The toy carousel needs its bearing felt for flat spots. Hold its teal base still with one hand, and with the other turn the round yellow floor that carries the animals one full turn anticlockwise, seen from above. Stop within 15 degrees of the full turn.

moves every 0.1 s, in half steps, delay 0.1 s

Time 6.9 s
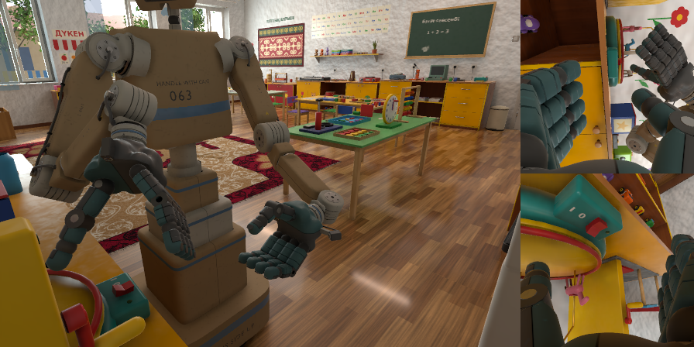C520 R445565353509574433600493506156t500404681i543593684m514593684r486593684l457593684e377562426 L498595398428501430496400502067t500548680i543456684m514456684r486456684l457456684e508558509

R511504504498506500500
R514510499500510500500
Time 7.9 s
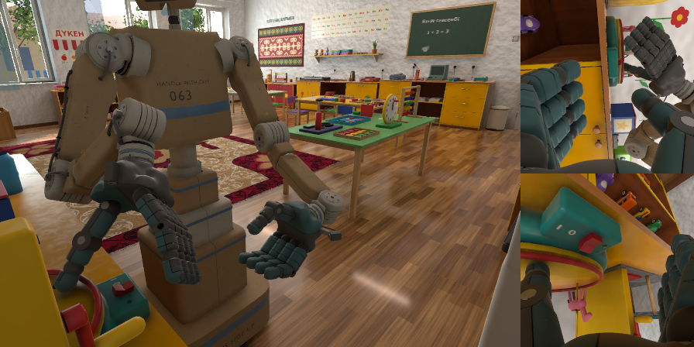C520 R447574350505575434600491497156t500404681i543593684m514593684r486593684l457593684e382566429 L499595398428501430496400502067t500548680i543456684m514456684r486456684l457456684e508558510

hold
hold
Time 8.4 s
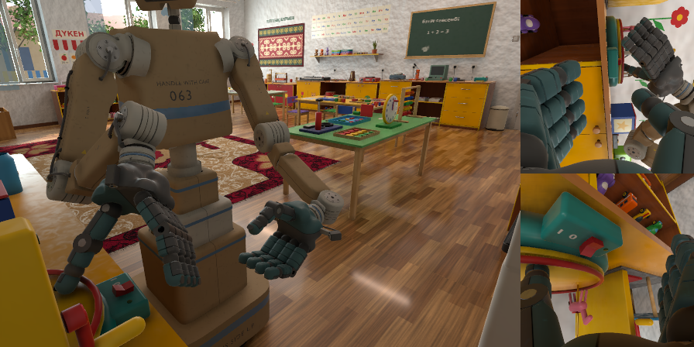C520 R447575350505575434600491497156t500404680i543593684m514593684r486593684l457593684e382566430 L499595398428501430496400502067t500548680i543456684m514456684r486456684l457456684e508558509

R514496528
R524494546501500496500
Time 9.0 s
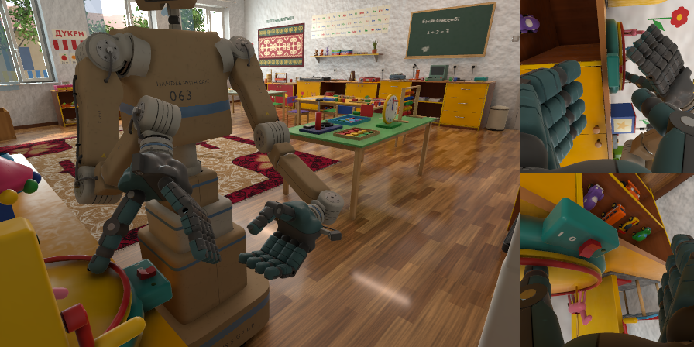C520 R455574364509576436599487498156t500403680i543593684m514593684r486593684l457593684e392572441 L499595398428501430496400502067t500548680i543456684m514456684r486456684l457456684e508558509

R535490566507502492500
R530492553505500495500
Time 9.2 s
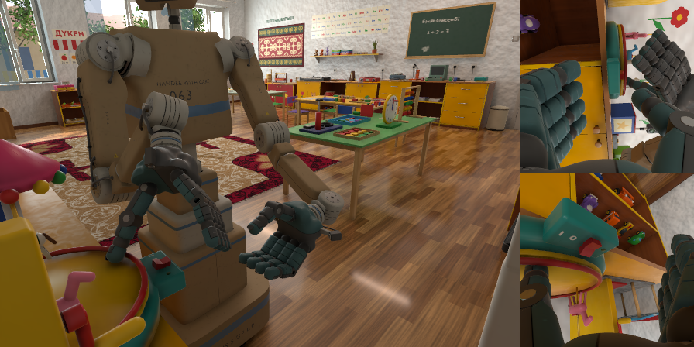C520 R459573371511577437599484498156t500403680i543593684m514593684r486593684l457593684e398575447 L499595398428501430496400502067t500548680i543456684m514456684r486456684l457456684e508558509

R521492538505500495500t500501501
R508482517
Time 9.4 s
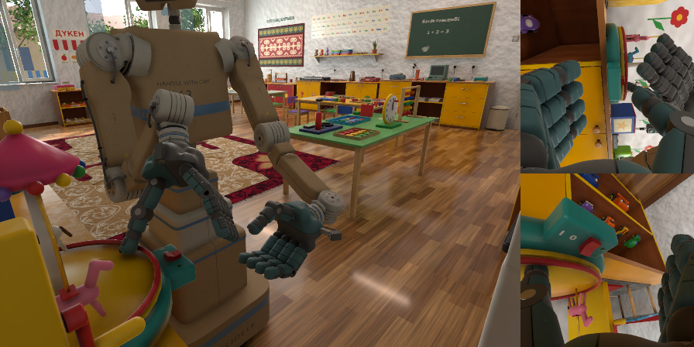C520 R462573376512578439598483498156t500403680i543593684m514593684r486593684l457593684e404576454 L499595398428501430496400502067t500548680i543456684m514456684r486456684l457456684e508558509

R502474498t500502501
R513474475498498500500
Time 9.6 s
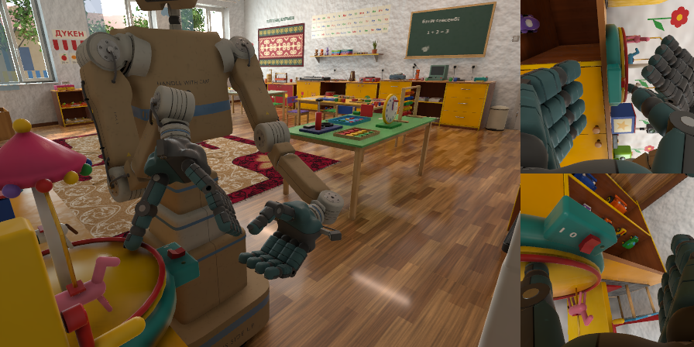C520 R462570377513578439598481498156t500403680i543593684m514593684r486593684l457593684e406576454 L499595398428501430496400502067t500548680i543456684m514456684r486456684l457456684e508558509

R531480456496494501500t500501500
R548490440494490501500
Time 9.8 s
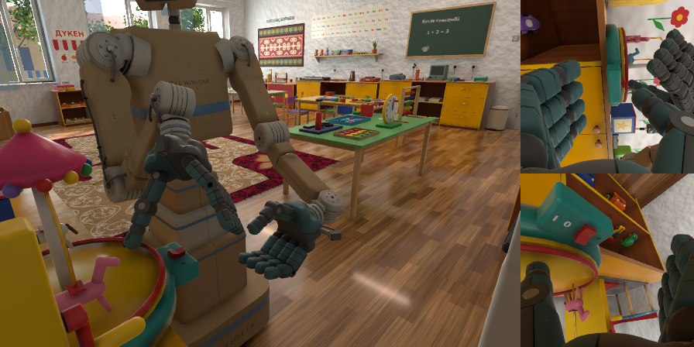C520 R464568373514578439598482499156t500404681i543593684m514593684r486593684l457593684e406575450 L498595398428501430496400502067t500548680i543456684m514456684r486456684l457456684e508558509

R555502433492488500500
R548510440494490499500t500499500
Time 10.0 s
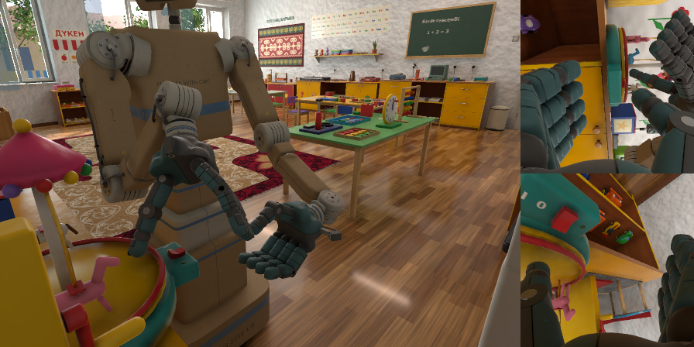C520 R470568366516577438598483503156t500405681i543593684m514593684r486593684l457593684e407572443 L499595398428501430496400502067t500548680i543456684m514456684r486456684l457456684e508558509

R535516455496494499500
R518516478
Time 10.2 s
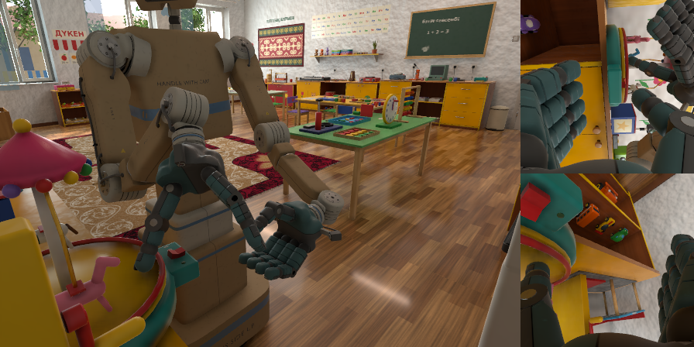C520 R475570359517576437598483506156t500404681i543593684m514593684r486593684l457593684e408570439 L499595398428501430496400502067t500548680i543456684m514456684r486456684l457456684e508558509

R505514497497498497500
R501508504
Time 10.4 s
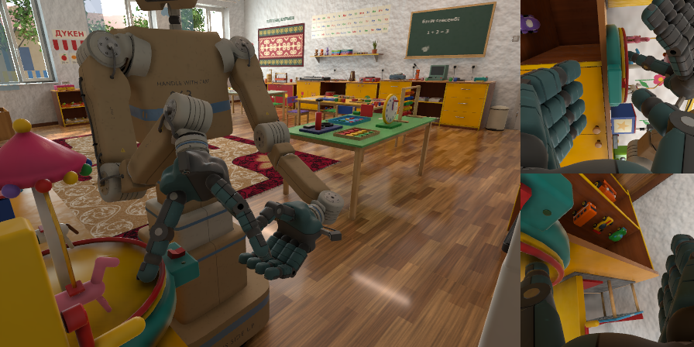C520 R477572357518575437598483507156t500403680i543593684m514593684r486593684l457593684e409569438 L499595398428501430496400502067t500548680i543456684m514456684r486456684l457456684e508558510

hold
hold
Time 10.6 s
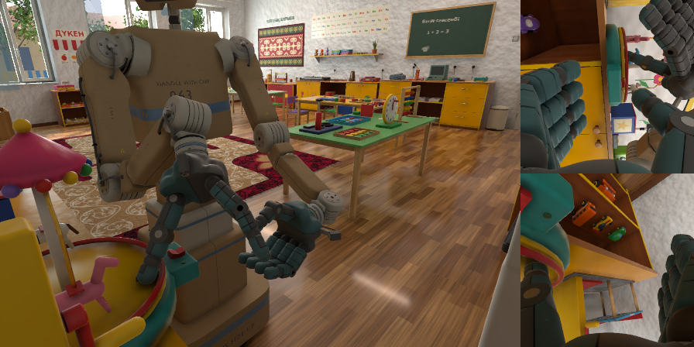C520 R476573357518575436598482507156t500402680i543593684m514593684r486593684l457593684e408570439 L498595398428501430496400502067t500548680i543456684m514456684r486456684l457456684e508558510

R510494506502498498500t500502501
R523490509t500503501
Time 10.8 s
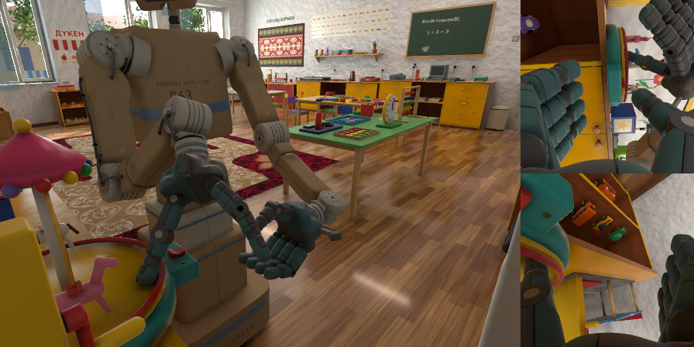C520 R477573357518575436598483508156t500402680i543593684m514593684r486593684l457593684e408570439 L498595398428501430496400502067t500548680i543456684m514456684r486456684l457456684e508558509

R538488512501498496500t500504501
R551490515501498496500t500506502
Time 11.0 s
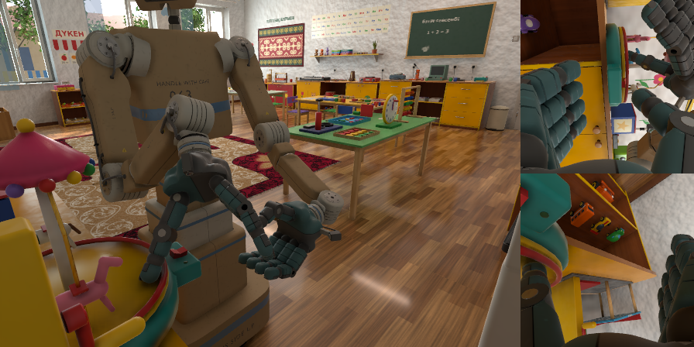C520 R479572358519575437598482508156t500400679i543593684m514593684r486593684l457593684e410569439 L498595398428501430496400502067t500548680i543456684m514456684r486456684l457456684e508558509

R549494518501498496500
R540494516t500505502
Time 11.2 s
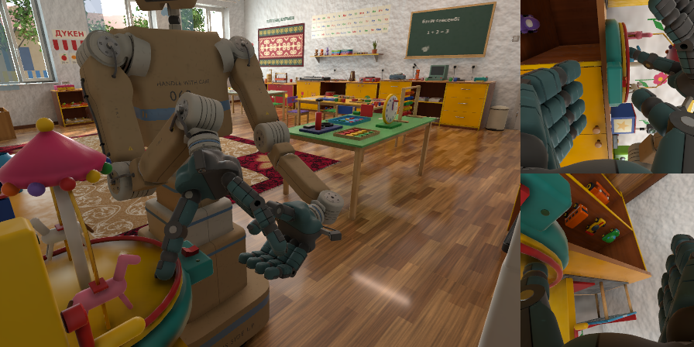C520 R485571359520575438598481509156t500402679i543593684m514593684r486593684l457593684e414569440 L499595398428501430496400502067t500548680i543456684m514456684r486456684l457456684e508558509

R531496510502498498500
R524494509
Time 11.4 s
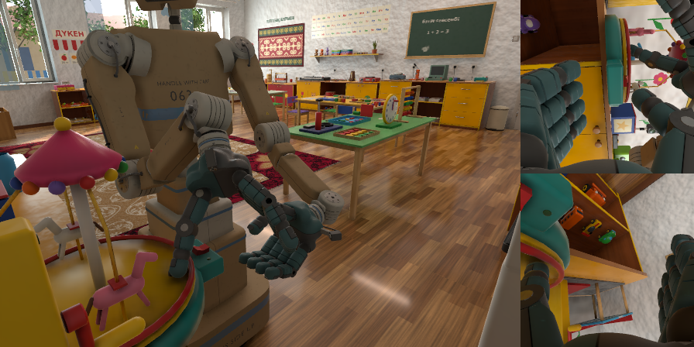C520 R489571360521575438598480509156t500404680i543593684m514593684r486593684l457593684e418568442 L499595398428501430496400502067t500548680i543456684m514456684r486456684l457456684e508558510

R518496508
R514496507
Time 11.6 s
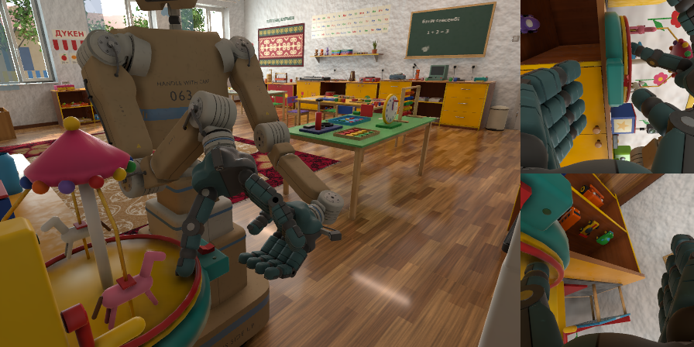C520 R491571361522576438597480509156t500404680i543593684m514593684r486593684l457593684e420567442 L499595398428501430496400502067t500548680i543456684m514456684r486456684l457456684e508558509

hold
Rt500503502
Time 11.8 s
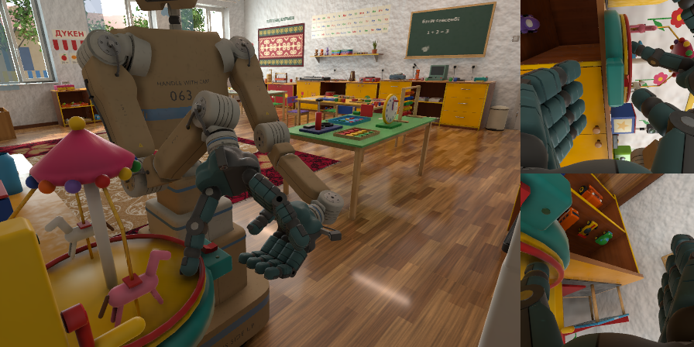C520 R492571361522576438597480510156t500404680i543593684m514593684r486593684l457593684e422567443 L499595398428501430496400502067t500548680i543456684m514456684r486456684l457456684e508558509

hold
hold
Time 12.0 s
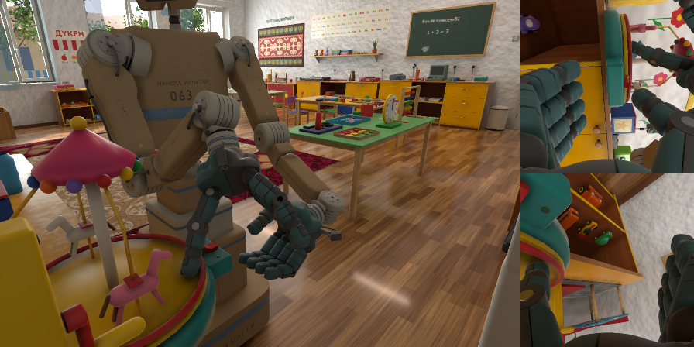C520 R492571361522576438597480510156t500404680i543593684m514593684r486593684l457593684e422567443 L499595398428501430496400502067t500548680i543456684m514456684r486456684l457456684e508558509

R497478503
R495462497t500502501 L496494501
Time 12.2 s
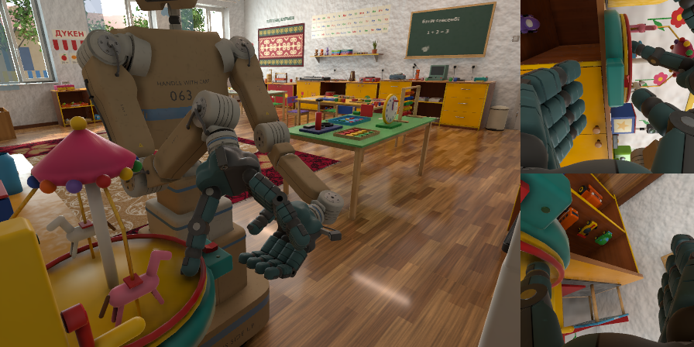C520 R492571361522576439597480510156t500405681i543593684m514593684r486593684l457593684e422567443 L499595398428501430496400502067t500548680i543456684m514456684r486456684l457456684e508558509

R504464479499508496500t500499500 L487490488502498502500
R512478461500516492500t500498499 L476486475504498501500
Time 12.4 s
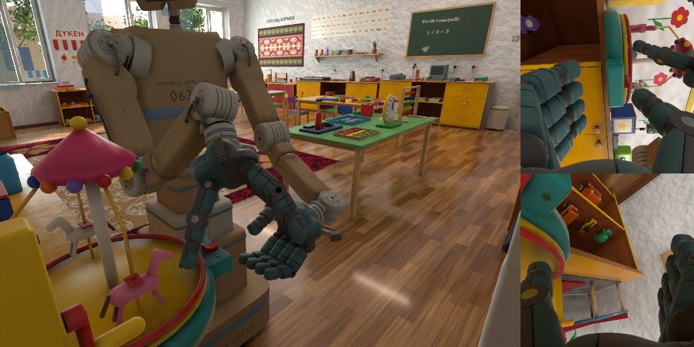C520 R492566360522575438597479509156t500406682i543593684m514593684r486593684l457593684e422566440 L498595398428501430497400502067t500548680i543456684m514456684r486456684l457456684e508558509

R519480449501520487500t500498499 L468484464504496501500
R521478444501520487500 L462482459504496501500
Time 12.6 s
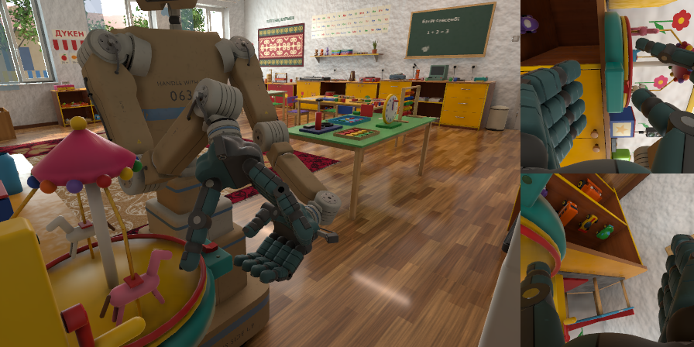C520 R494565355520575437597476502156t500405681i543593684m514593684r486593684l457593684e423563436 L495594394429502430497400500067t500548680i543456684m514456684r486456684l457456684e507557507

R516480453500516490500 L464484467504496501500
R514484468500512492500 L470486476502494502500
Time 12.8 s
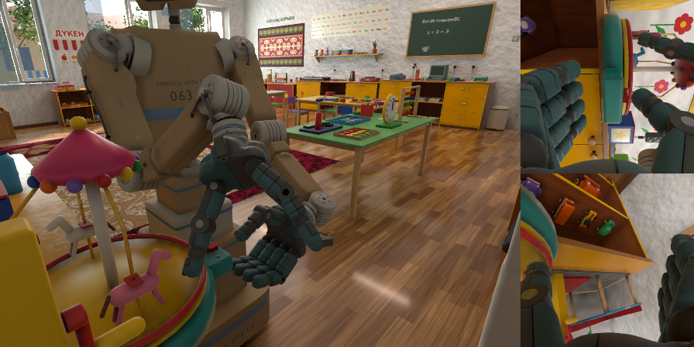C520 R496563348518575436596471494156t500404681i543593684m514593684r486593684l457593684e425559431 L491593388430503429498400498067t500548680i543456684m514456684r486456684l457456684e505555504

R505490487 L482490492
R502492498
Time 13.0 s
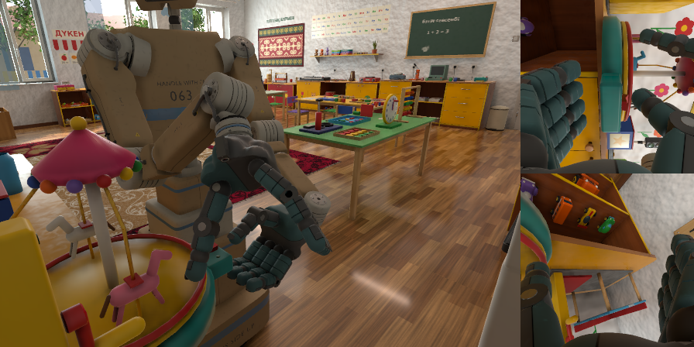C520 R497562345518575436595469490156t500404681i543593684m514593684r486593684l457593684e427556428 L489592386431503427499400498067t500548680i543456684m514456684r486456684l457456684e503555503

hold
hold
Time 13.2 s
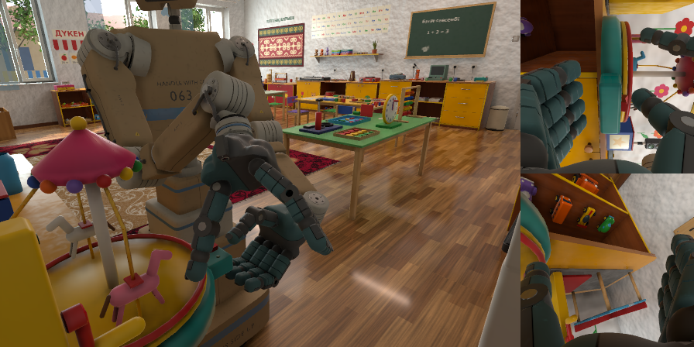C520 R497562345518574436595469490156t500404681i543593684m514593684r486593684l457593684e427556427 L488592386432503427498400498067t500548680i543456684m514456684r486456684l457456684e502555503

R503496503 L492492500t500497500i500503500m500503500r500503500l500503500
L482492494t500495500i500505500m500505500r500505500l500505500
R503498503 L477492491498500502500i500505500m500505500r500505500l500505500
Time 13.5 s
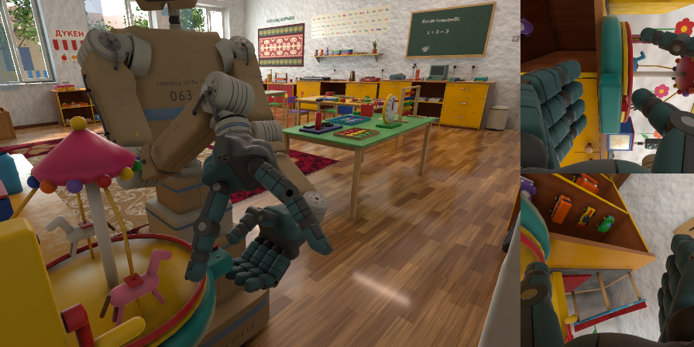C520 R497562345518574436595469490156t500404681i543593684m514593684r486593684l457593684e427556427 L488592385432503427499400498066t500548680i543456684m514456684r486456684l457456684e502555503

R500500502 L480492492497498503500t500495500i500505500m500505500r500505500l500505500
R500502502 L482492494t500495500i500505500m500505500r500505500l500505500
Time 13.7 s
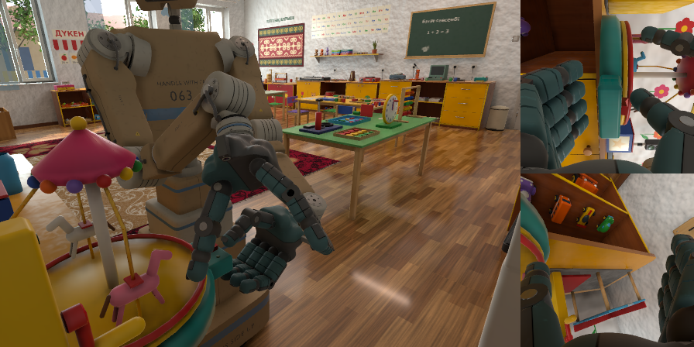C520 R498562345518574436595469491156t500404681i543593684m514593684r486593684l457593684e427556427 L486592383432502427499400498060t500545680i543459684m514459684r486459684l457459684e501553500

L485494497t500495500i500506500m500506500r500506500l500506500
R499502504 L492492502t500495500i500506500m500506500r500506500l500506500
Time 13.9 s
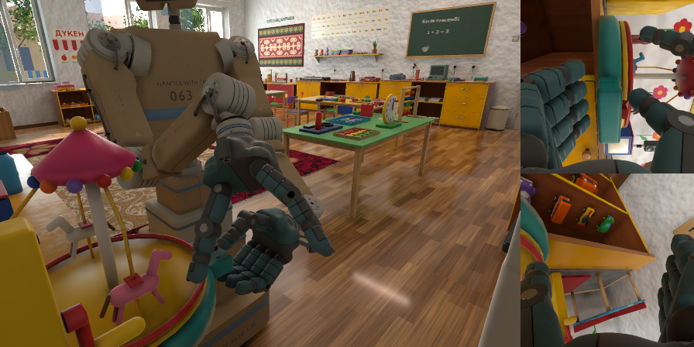C520 R498562345518574436595469491156t500404681i543593684m514593684r486593684l457593684e427556428 L484592382432500426500400499055t500543680i543462684m514462684r486462684l457462684e501551499

R499502504 Lt500495500i500506500m500506500r500506500l500506500
R501502504 Lt500495500i500506500m500506500r500506500l500506500
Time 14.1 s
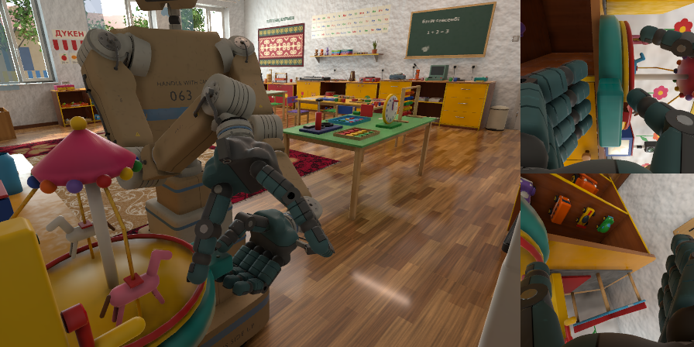C520 R498563345518574436595469491156t500404681i543593684m514593684r486593684l457593684e427556428 L483592381432500426500400499049t500541680i543466684m514466684r486466684l457466684e502549497

R501502504 Lt500495500i500506500m500506500r500506500l500506500
R498504502 Lt500495500i500506500m500506500r500506500l500506500
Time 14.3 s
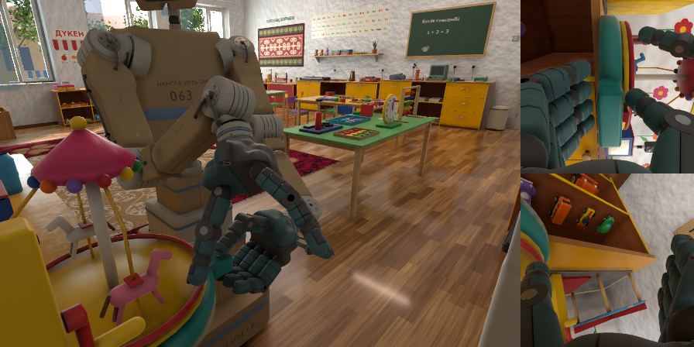C520 R498564345518574435595469491156t500404681i543593684m514593684r486593684l457593684e427556428 L483592381432501426500400499044t500538680i543469684m514469684r486469684l457469684e502549497

R498502502 Lt500495500i500506500m500506500r500506500l500506500
R500502502 Lt500499500i500506500m500506500r500506500l500506500
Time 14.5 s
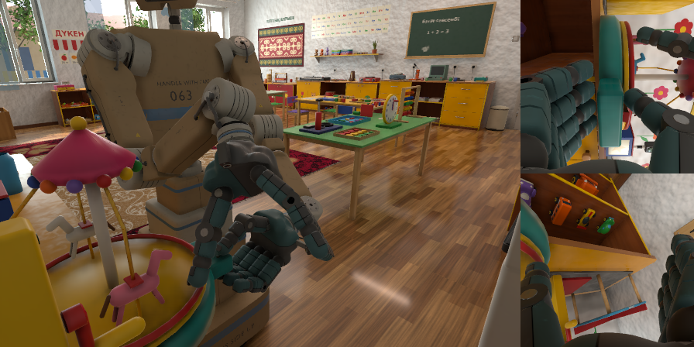C520 R498565345518574436595469490156t500404681i543593684m514593684r486593684l457593684e426557429 L483592381432501426500400499038t500536680i543473684m514473684r486473684l457473684e502549497

R501502504 Li500506500m500506500r500506500l500506500
R501504504 Li500506500m500501500r500500499l500500499
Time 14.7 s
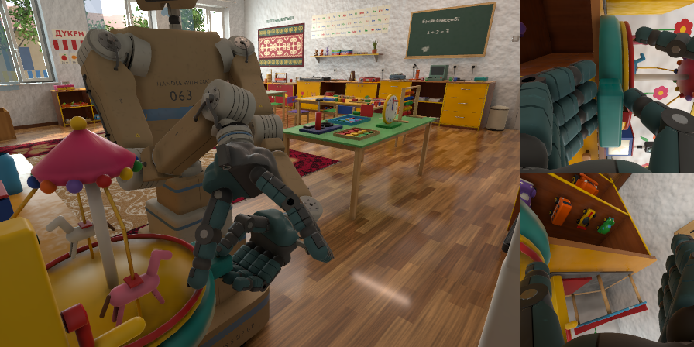C520 R498565345518574436595469491156t500404681i543593684m514593684r486593684l457593684e426557429 L483592381432501426500400499034t500535681i543476684m514476684r486476684l457476684e502549497

R500504502 Li500506500
R498506502 Li500507499m500499499r500499499l500499499
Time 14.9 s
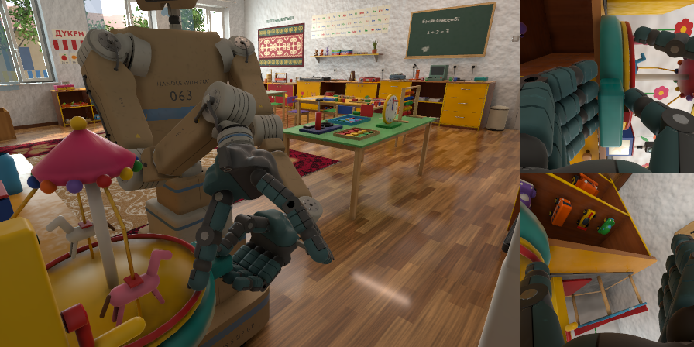C520 R498566345518574436595469491156t500404681i543593684m514593684r486593684l457593684e426557429 L483592381432501426500400499033t500536681i543477684m514477684r486477684l457477684e502549497

R498506502 Li500506500
R499508504
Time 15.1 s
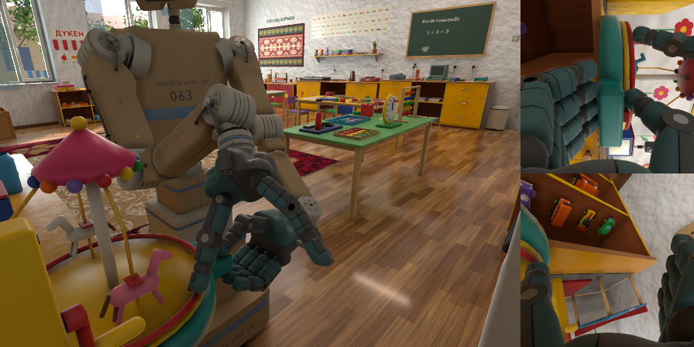C520 R498567345518574435595469491156t500404681i543593684m514593684r486593684l457593684e426558429 L483592381432501426500400499034t500536681i543477684m514477684r486477684l457477684e502549497

R499510504
R498510502
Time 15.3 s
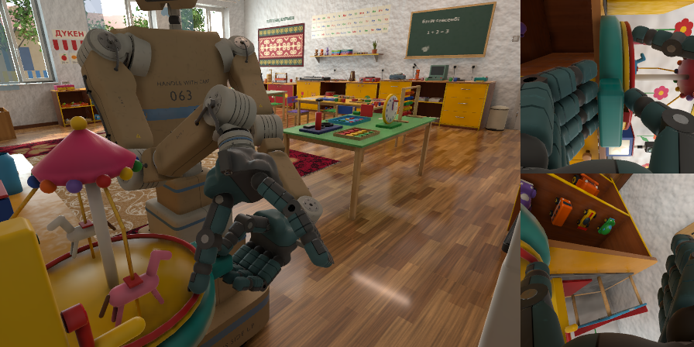C520 R498567345518574435595469491156t500404681i543593684m514593684r486593684l457593684e426558430 L483592381432501426500400499034t500536681i543477684m514477684r486477684l457477684e502549497

hold
Rt500499500 Lt500494498i500503499m500503499r500503499l500503499
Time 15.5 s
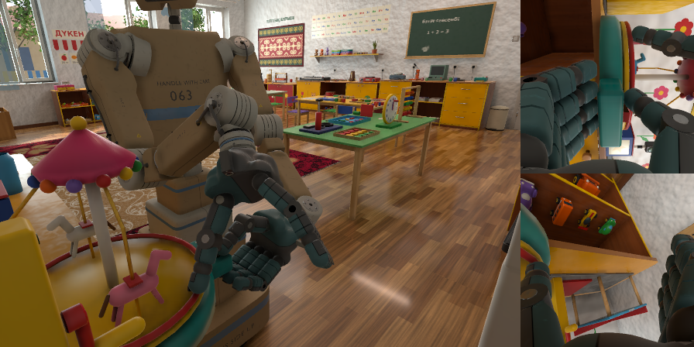C520 R498567345517574435595470491156t500404681i543593684m514593684r486593684l457593684e427558430 L483592381432501426500400499034t500536681i543477684m514477684r486477684l457477684e502549497

Lt500488496i500506498m500506498r500506498l500506498
Lt500483495i500508497m500508497r500508497l500508497
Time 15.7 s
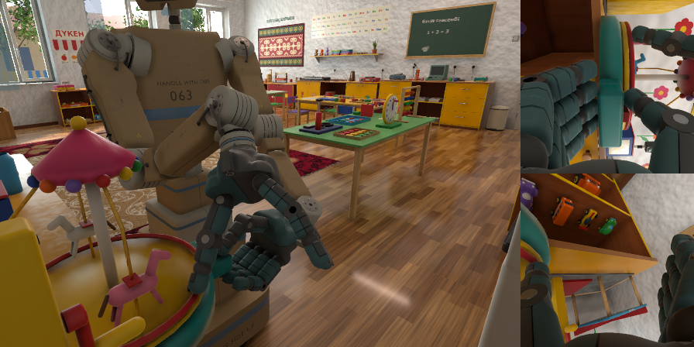C520 R498567345517574435595471491156t500404680i543593684m514593684r486593684l457593684e427557430 L483592381432501426500400499033t500536680i543477684m514477684r486477684l457477684e502549497

hold
R497504515501502494500 Li500507498
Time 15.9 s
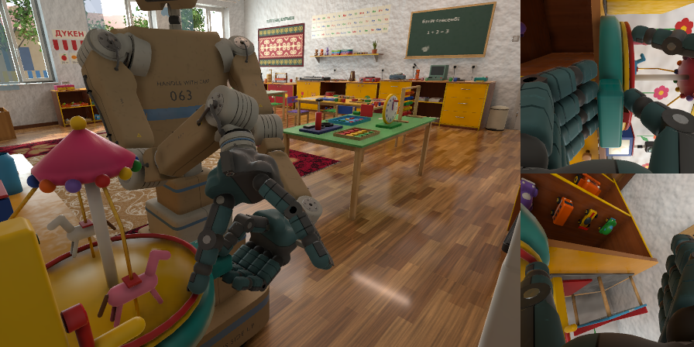C520 R498567345516574435595471491156t500403680i543593684m514593684r486593684l457593684e427557430 L483592381432501426500400499031t500534680i543477683m514477683r486477683l457477683e502549497

R497498533502500491500t500500499
R492492557503500487500
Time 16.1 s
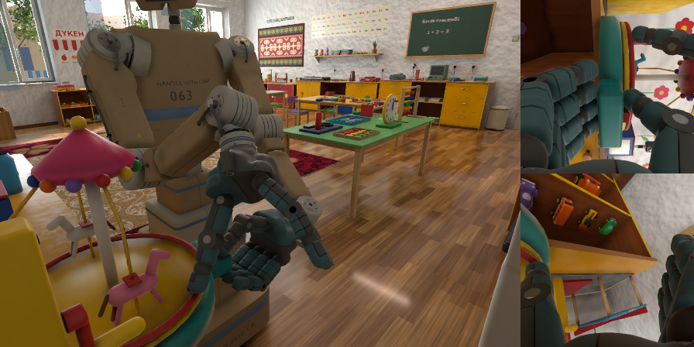C520 R498567346517574435595471491156t500404681i543593684m514593684r486593684l457593684e427558430 L483592381432501427499400499031t500534680i543477683m514477683r486477683l457477683e502549497

R484492577507500484500
R474492586507502486500
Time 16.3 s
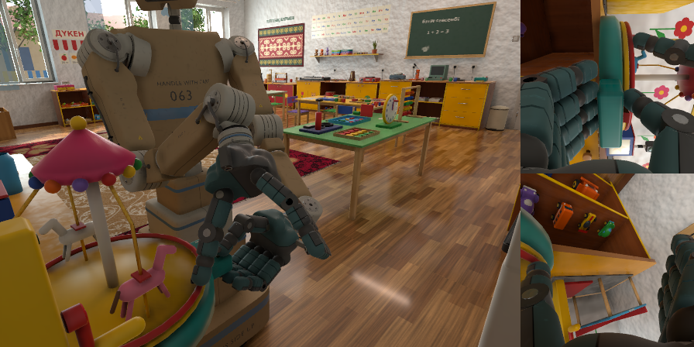C520 R498567351519574436594467491156t500405681i543593684m514593684r486593684l457593684e426560434 L483592381432501427499400499031t500534680i543477683m514477683r486477683l457477683e502549497

R461492584508504488500t500496498
R449494577508506488500
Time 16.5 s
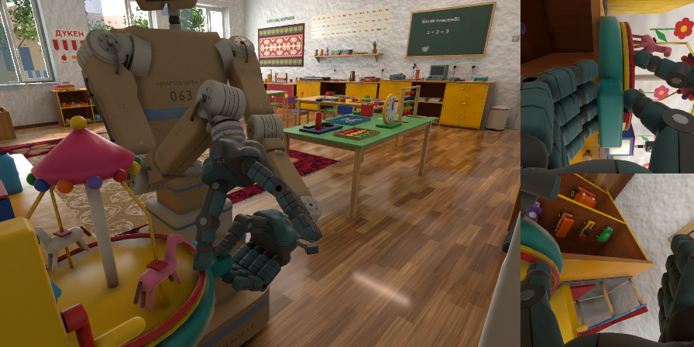C520 R495566360523575438592463489156t500406681i543593684m514593684r486593684l457593684e425565440 L483592381432501427499400499031t500534680i543477683m514477683r486477683l457477683e502549497

R439494567506508490500 L498490509
R431494558505508493500t500497499
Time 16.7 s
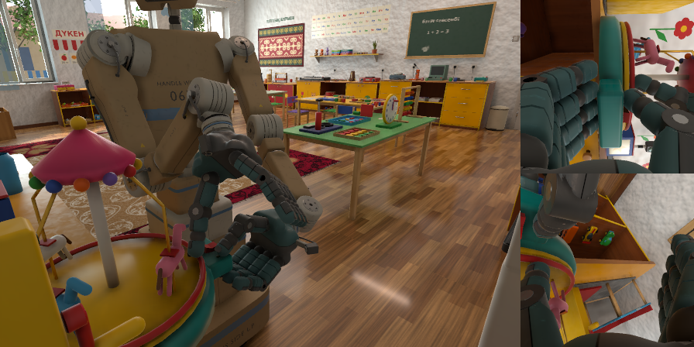C520 R490565369525575439590459487156t500404680i543593684m514593684r486593684l457593684e422569446 L483592381432501427499400499031t500534680i543477683m514477683r486477683l457477683e502549497

R425496551503508495500
R421496540500510498500
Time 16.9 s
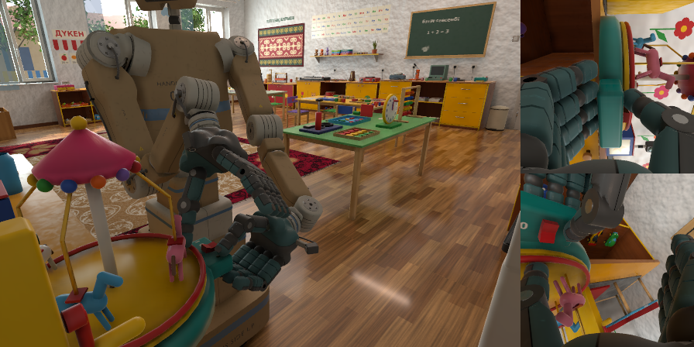C520 R482564375526576440589457484156t500403679i543593684m514593684r486593684l457593684e418572451 L483592381432501427499400499031t500534680i543477683m514477683r486477683l457477683e502549497

R414498529498512500500
R418498520497510503500
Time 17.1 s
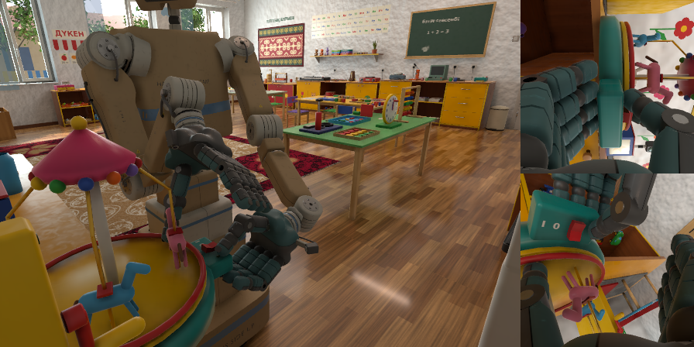C520 R474564379525575439587455481156t500401679i543593684m514593684r486593684l457593684e413575456 L483592381432501427499400499031t500534680i543477683m514477683r486477683l457477683e502549497

R429500512495508505500t500501501
R444500506493508506500
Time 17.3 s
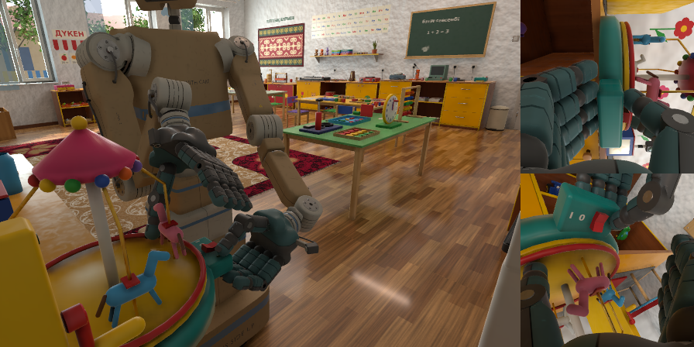C520 R464564381523574437587456479156t500402679i543593684m514593684r486593684l457593684e407577458 L483592381432501427499400499031t500534680i543477683m514477683r486477683l457477683e502549497

R460500503495506503500
R476500503497504503500
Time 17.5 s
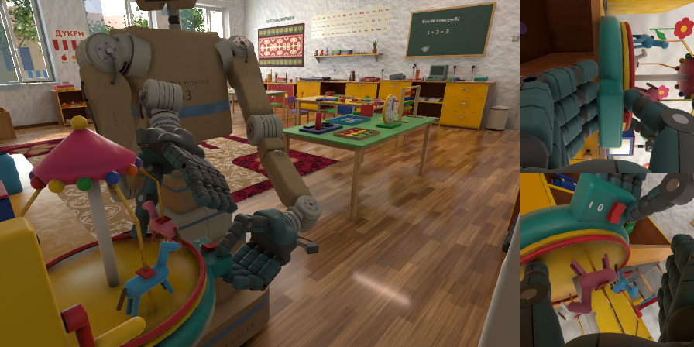C520 R458565381520573434587457479156t500403680i543593684m514593684r486593684l457593684e402578460 L483592381432501427499400499031t500534680i543477683m514477683r486477683l457477683e502549497

L497490507
hold
